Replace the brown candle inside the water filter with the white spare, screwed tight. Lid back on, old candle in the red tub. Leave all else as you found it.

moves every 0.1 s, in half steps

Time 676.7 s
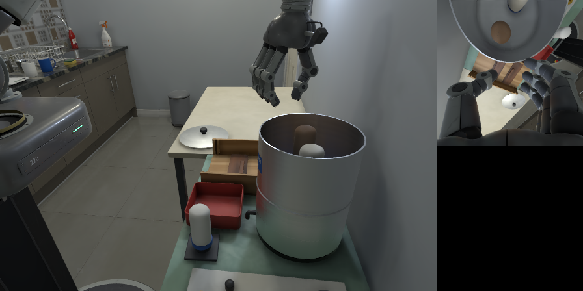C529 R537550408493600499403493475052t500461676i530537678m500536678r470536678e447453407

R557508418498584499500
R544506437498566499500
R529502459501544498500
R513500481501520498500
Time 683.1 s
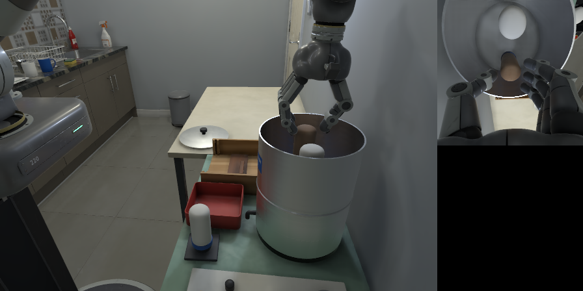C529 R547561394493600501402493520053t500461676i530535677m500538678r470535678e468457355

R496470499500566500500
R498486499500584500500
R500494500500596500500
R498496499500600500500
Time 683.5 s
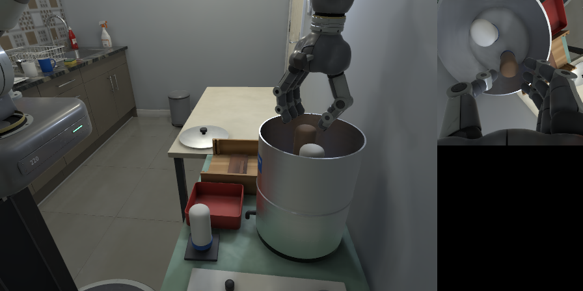C529 R547558394495600505435493576053t500461676i530536678m500537678r470536678e465453356

R498494499500602500500
R498496499500600500500
R500498500501598498500
R498500499500598500500
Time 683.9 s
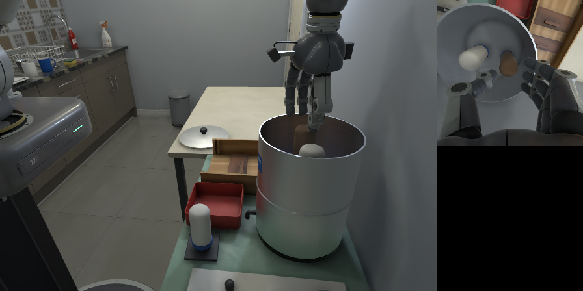C529 R547557394501600507506493600053t500461676i530536678m500537678r470536678e461449360

R498498499500598500500
R498498499500598500500
R498498499500598500500
R498500499500598500500
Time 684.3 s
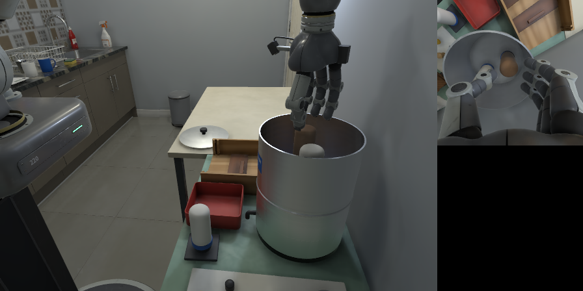C529 R546557394505600505573493568053t500461676i530536678m500537678r470536678e457446366

R500500500500598500500
R500498500500598500500
R500500500498598499500
R499500502498600499500
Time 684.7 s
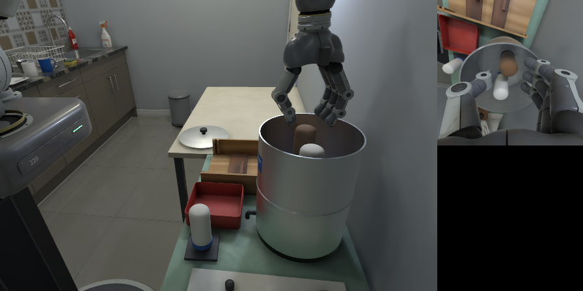C529 R546557394507600500600493500053t500461676i530536678m500537678r470536678e455445373

R499500502500602500500
R500500500500604500500
R500500500500606500500
R500500500500608500500
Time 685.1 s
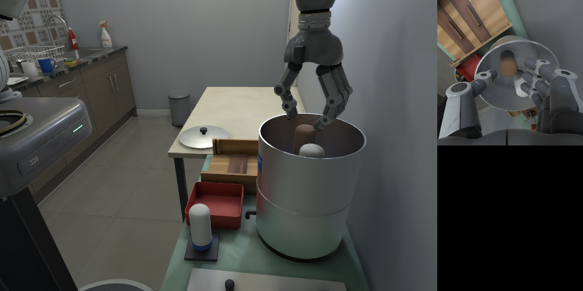C529 R546557394505600495569493428053t500461676i530536678m500537678r470536678e454446382

R500500500500608500500e501516545
R500500500498608499500
R502500501498610499500
R502500501500612500500
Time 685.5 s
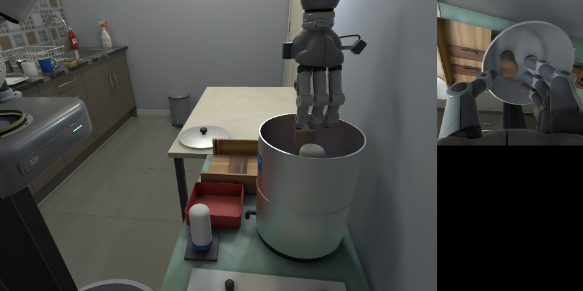C529 R546557394500600493492493401053t500461676i530536678m500537678r470536678e455450391

R501500498500612500500
R501500498500612500500
R500500500500614500500
R501500498500612500500
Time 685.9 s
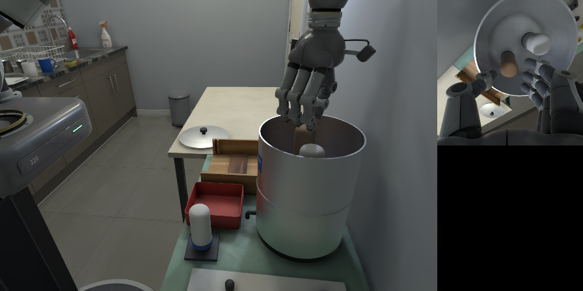C529 R546557394495600496418493442053t500461676i530536678m500537678r470536678e456455397

R499502497500610500500
R501504498500604500500
R501514498500582500500
R500526500500560500500
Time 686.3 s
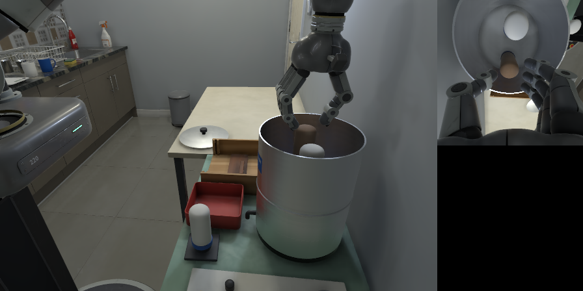C529 R546559394493600501401493509053t500461676i530536678m500537678r470536678e457459402

R501536498500544500500
R503536499500530500500t500505500i500494500m500494500r500494500
R504522501500514500500t500504500i500498500m500497500r500498500
R504506501t500507499i500497499m500497499r500497499
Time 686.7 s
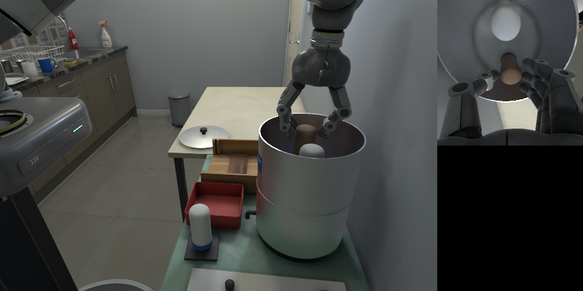C529 R547565394493600502404493528048t500464676i530533678m500535678r470533678e459464405

R502500501500500500500t500513496i500494498m500493498r500494498
Rt500520494i500490498m500488498r500490498
Ri500491498m500488497
Rt500518495i500492499m500484497r500492499
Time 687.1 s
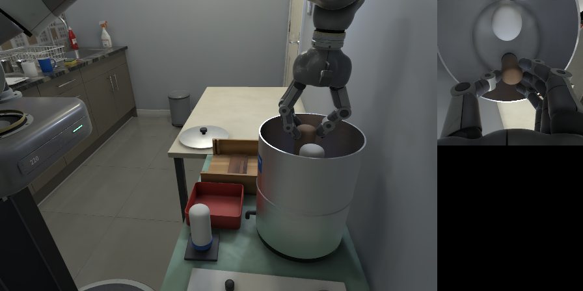C529 R547565394493600502404493528042t500471674i530524676m500536678r470524676e459464405

R497498501500492500500t500518495i500494499m500482496r500494499
R497498501500474500500i500495499m500481496r500495499
R497498503500450500500m500480496
R497500503500422500500i500498500
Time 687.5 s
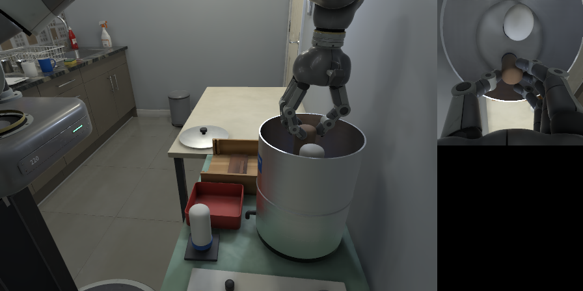C529 R548565394493600500400493501041t500471675i530519675m500536678r470519675e460463404

R497500503501400498500t500516495i500499500
R497500503501388498500t500514496i500500501m500481496r500501501
R495500502500386500500t500513496i500501501
R496500501500384500500m500482496
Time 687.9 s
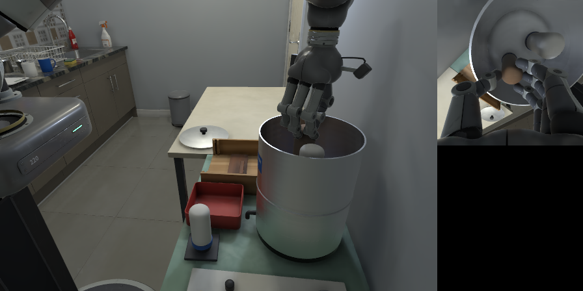C529 R547565395495600495433493426042t500471675i530519676m500536679r470520676e459459399

R496500501500384500500t500512496i500501500r500501500
R496500499500386500500t500511497m500483497r500501500
R496500499500386500500i500502500m500484497
R496500499500384500500t500511497r500501500
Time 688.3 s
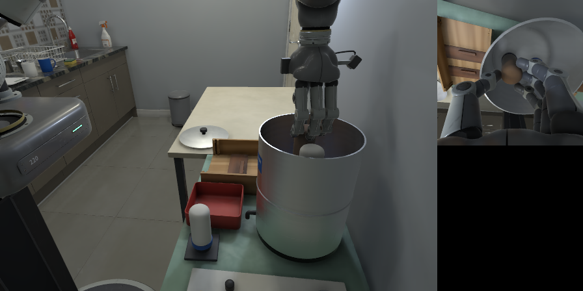C529 R546564395501600493514493401042t500471675i530520676m500536679r470521676e457453392

R499500497500386500500
R499500497500388500500
R499500496500390500500
R501500496500392500500
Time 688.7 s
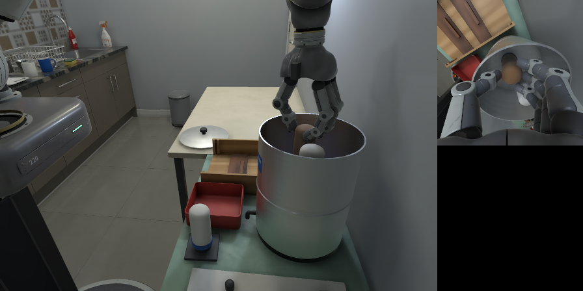C529 R545564394506600496584493446042t500471675i530521676m500535679r470521676e456448383

R503500497500396500500
R503500497502398501500
R503500497502400501500
R504500499500400500500
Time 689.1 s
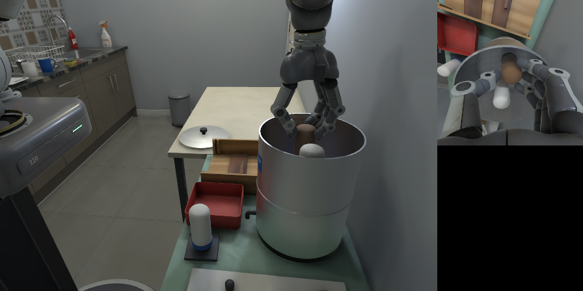C529 R545564394507600501598493521042t500470676i530521676m500535679r470521676e457447374

R504500499500400500500
R504502499502400501500
R504502499502400501500
R504500501500400500500
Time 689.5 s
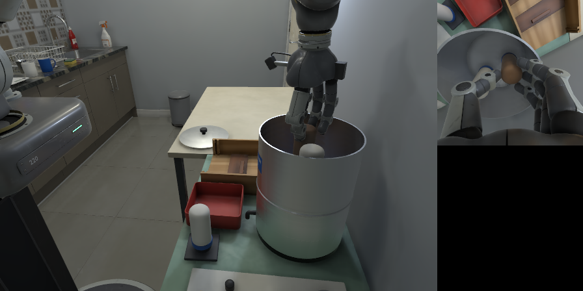C529 R546564393504600506555493583042t500470676i530521676m500535679r470521676e459448365

R506500502500402500500
R506502502499402502500
R505502504499400502500
R503502503502400501500
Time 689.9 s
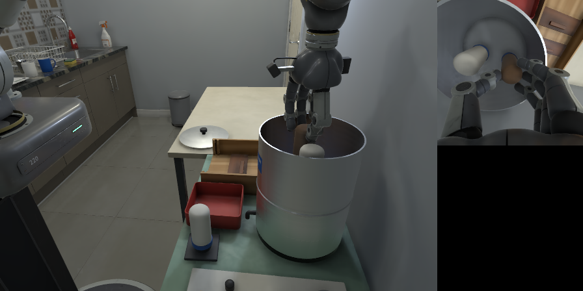C529 R547564393499600506483494598042t500470676i530521676m500535679r470521676e463451358

R503500503502402501500
R502502505499402502500
R502502505499400502500
R501500504500398500500
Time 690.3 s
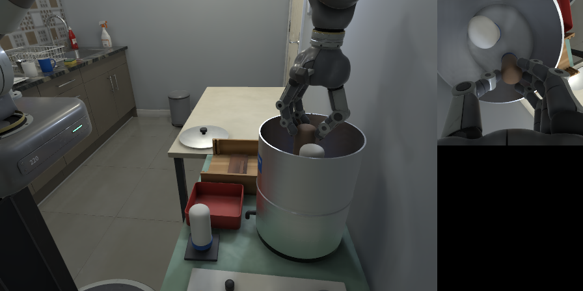C529 R547564393494600504420493559042t500470676i530521676m500535679r470521676e467456354

R501500504500402500500
R501502504500420500500
R499500504500444500500t500508498m500489498
R499500502500472500500t500502499m500497499
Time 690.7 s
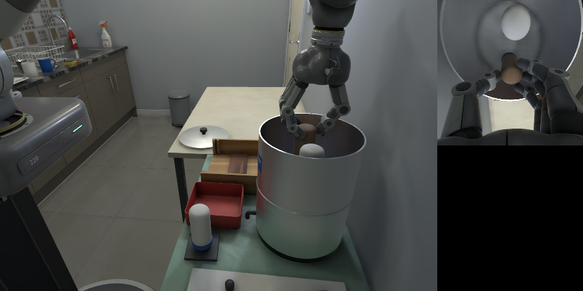C529 R547564394493600501401493510042t500470676i530521676m500535679r470521676e469459353

Rt500499500i500501500m500501500r500501500
Rt500498500i500503500m500502500r500503500
R498498499500500500500t500497500i500504500m500503500r500504500
Rt500495500i500506500m500504500r500506500
